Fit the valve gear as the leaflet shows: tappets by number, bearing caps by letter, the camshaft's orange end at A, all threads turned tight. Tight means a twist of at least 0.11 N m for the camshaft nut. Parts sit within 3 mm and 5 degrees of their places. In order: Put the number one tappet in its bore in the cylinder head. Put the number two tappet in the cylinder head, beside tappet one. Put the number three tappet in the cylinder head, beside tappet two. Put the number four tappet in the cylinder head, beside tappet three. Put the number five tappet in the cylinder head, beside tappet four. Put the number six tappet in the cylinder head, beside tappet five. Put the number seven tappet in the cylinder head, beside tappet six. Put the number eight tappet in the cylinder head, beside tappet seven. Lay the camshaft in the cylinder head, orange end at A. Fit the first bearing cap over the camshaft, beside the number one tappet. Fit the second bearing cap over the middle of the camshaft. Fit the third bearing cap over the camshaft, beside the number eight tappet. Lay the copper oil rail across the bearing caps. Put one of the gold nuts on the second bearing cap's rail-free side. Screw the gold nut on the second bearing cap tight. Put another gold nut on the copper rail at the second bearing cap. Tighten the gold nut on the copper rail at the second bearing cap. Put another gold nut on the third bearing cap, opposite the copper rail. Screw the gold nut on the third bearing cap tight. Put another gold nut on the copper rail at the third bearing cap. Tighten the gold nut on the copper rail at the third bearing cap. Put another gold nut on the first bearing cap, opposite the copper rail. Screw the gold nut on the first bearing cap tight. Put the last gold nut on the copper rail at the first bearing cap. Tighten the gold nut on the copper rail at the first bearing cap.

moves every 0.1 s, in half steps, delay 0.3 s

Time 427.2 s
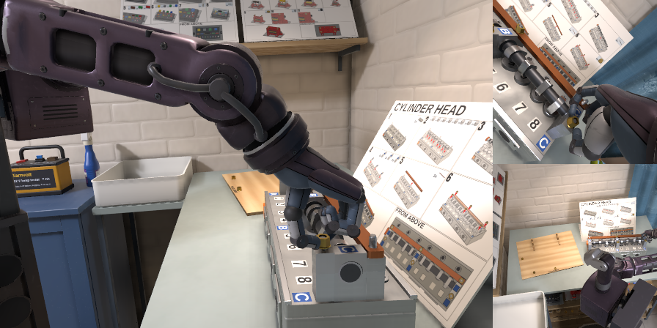C513 R521542330499600500598501518005t505527590i525550592m505538558r492533553l482533548e435479331

Ri496495497
Rt506505498
Rt506505497
Rt507505497i497495497
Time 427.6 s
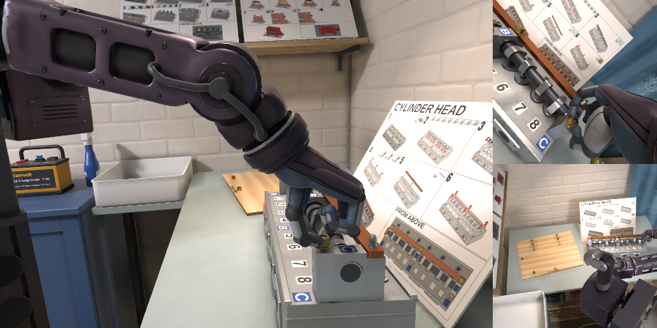C513 R521541330499600500598501518000t507530591i522547592m505538558r492533553l482533548e435479331

Ri497494497
Rt506506497i497494497
Rt505506497
hold
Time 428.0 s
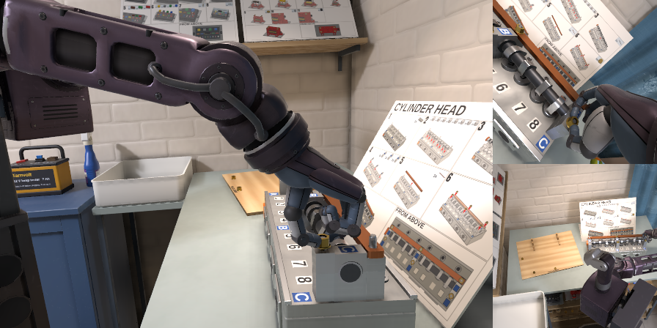C513 R521541330499600500598501518003t511528591i519549592m505538558r492533553l482533548e435479331

Rt501498499i499502499
Rt501497499i499505499
Rt500497500
Rt497498500i502503500
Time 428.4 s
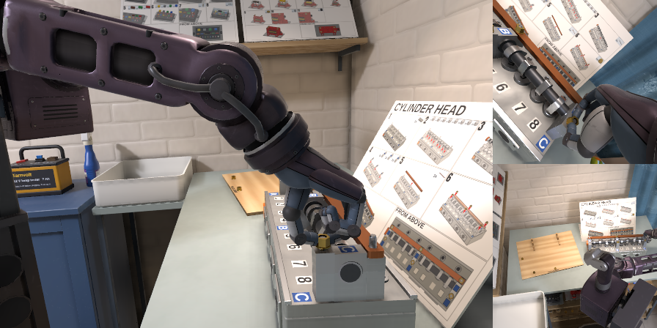C513 R521542330499600500598501518003t515528591i516549592m505538558r492533553l482533548e435479331

R500500503t492500500i506500500
Rt490501500i509497500
Rt492502500i507496500
Rt497504500i503495500
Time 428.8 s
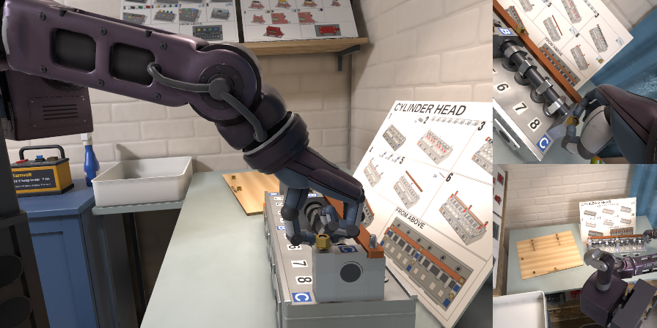C513 R521542330499600500598501518009t514525590i516554592m505538558r492533553l482533548e435479331

Rt502507499i498493498
Rt505508498i495492497
Rt506506499
hold
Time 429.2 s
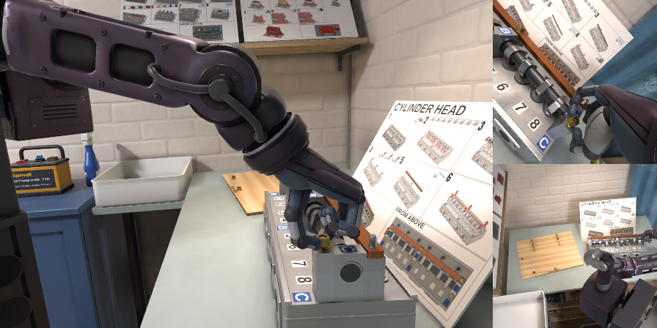C513 R521542330499600500598501518003t506528590i524549592m505538558r492533553l482533548e435479331

Rt506505498
Rt506505497i497494497
Rt506505497i496495497
Rt507505497
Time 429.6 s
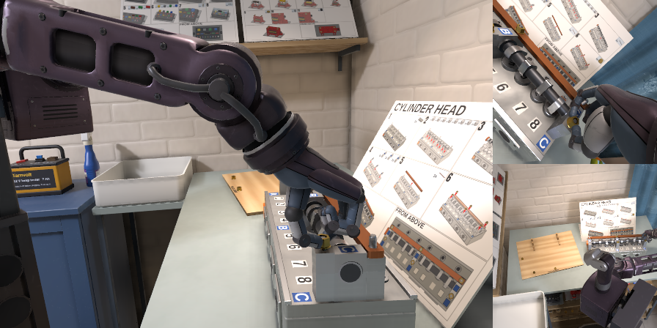C513 R521542330499600500598501518001t508529591i521548592m505538558r492533553l482533548e435479331

Ri496494497
Rt505506497i498494497
Rt504506497
Rt501499500i499500500
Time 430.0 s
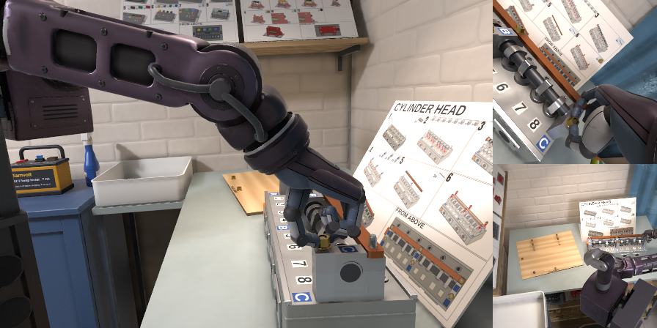C513 R521542330499600500598501518003t512528591i518549592m505538558r492533553l482533548e435479331

Rt501497499i499503499
Rt501496499i499505499
Rt499498499i501504499
Rt494499500i505501500
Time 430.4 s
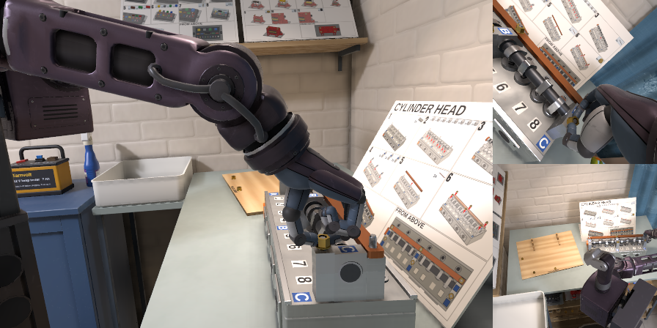C513 R521542330499600500598501518004t515527591i515550592m505538558r492533553l482533548e435479331

Rt490501500i508498500
Rt490502500i509496500
Rt495503500i505496500
Rt501506500i500494499
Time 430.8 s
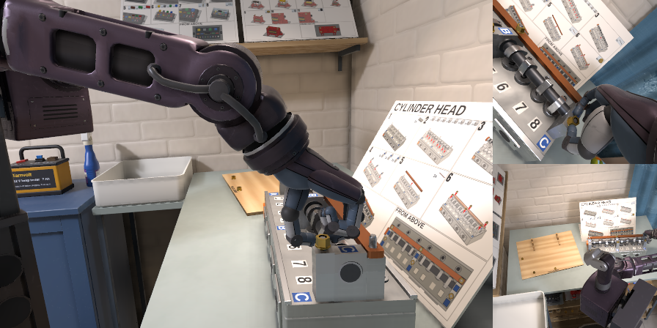C513 R521542330499600500598501518009t512525590i518554592m505538558r492533553l482533548e435479331

Rt505508499i496492498
Rt505508498i495492497
Rt505505499i496495498
hold
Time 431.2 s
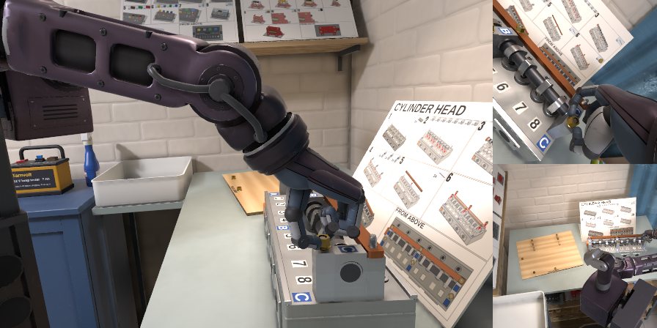C513 R521542330499600500598501518001t506529590i524548591m505538558r492533553l482533548e435479331

Rt506505497i496495497
Rt506505497
Rt506505497i496495497
Rt506506497
